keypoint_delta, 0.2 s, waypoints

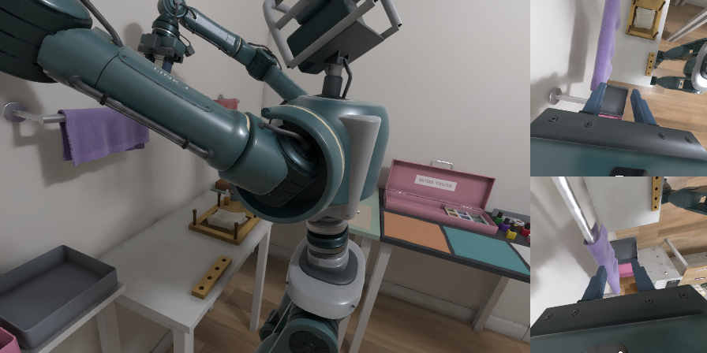R -295 51 739, -16 94 -30, 93 4 -37, 44. L -369 47 559, 10 94 34, 92 5 -39, 45. Base. Camera 586, 4 36 93, 99 -10 0

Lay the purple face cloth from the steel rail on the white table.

R454512514503502497503499497 L455513520506499497505503497 B499499500
